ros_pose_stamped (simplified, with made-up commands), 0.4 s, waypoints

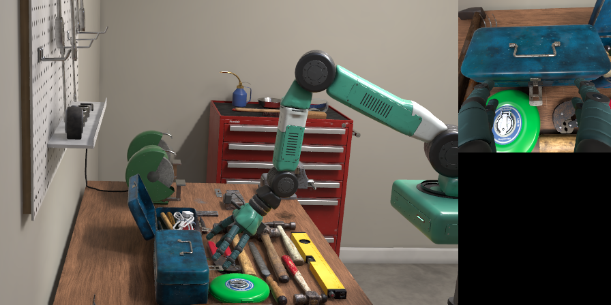R 616 -114 94, 64 1 -77, 0 -100 0, 126, tips 18 -74 147, 18 74 147, -18 74 147, -18 -74 147. Camera 837 1521 767, -14 -96 -24, -99 13 6
pose: {position: {x: 0.6156, y: -0.1136, z: 0.0942}, orientation: {x: -0.941, y: -0.001, z: -0.338, w: 0.003}}
gripper: {position: 0.1261}
thumb: {thumb_x: 0.0184, thumb_y: -0.0738, thumb_z: 0.1467}
index: {index_x: 0.0184, index_y: 0.0737, index_z: 0.1467}
middle: {middle_x: -0.0184, middle_y: 0.0737, middle_z: 0.1467}
ring: {ring_x: -0.0184, ring_y: -0.0737, ring_z: 0.1467}

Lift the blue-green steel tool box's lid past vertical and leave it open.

pose: {position: {x: 0.6287, y: -0.1142, z: 0.0786}, orientation: {x: -0.945, y: -0.002, z: -0.327, w: 0.001}}
